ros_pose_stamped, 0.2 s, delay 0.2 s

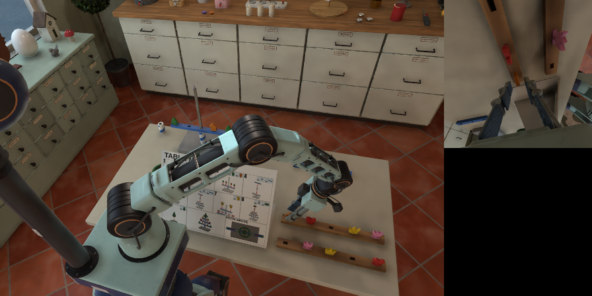R 339 -394 64, 1 41 -91, -100 1 0, 34. Base. Camera -293 -397 1065, 64 25 -72, 29 -95 -8
pose: {position: {x: 0.3394, y: -0.3943, z: 0.0642}, orientation: {x: -0.690, y: 0.693, z: 0.146, w: 0.149}}
gripper: {position: 0.0337}
base: {forward: 0.0000, left: 0.0000, turn_left: 0.000}

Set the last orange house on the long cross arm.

pose: {position: {x: 0.3390, y: -0.3943, z: 0.0457}, orientation: {x: -0.690, y: 0.694, z: 0.145, w: 0.147}}
base: {forward: 0.0000, left: -0.0003, turn_left: 0.000}
